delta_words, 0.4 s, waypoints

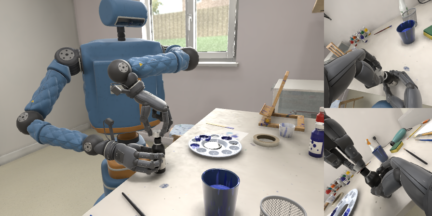R -32 342 653, 92 22 31, 32 0 -95, 35, tips 16 18 124, 26 70 126, 6 71 125, -15 69 121. L -28 261 656, 0 100 0, -100 0 3, 19, tips 17 -27 123, 25 -63 125, 6 -64 124, -13 -42 56. Camera 404, -1 27 96, 100 4 0

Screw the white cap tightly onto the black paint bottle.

R down 1 tipaway 0 close 15t501530492i498481495m500490497r500497499 L right 3 down 5 close 15t503475492i499513495m500511495r500500501
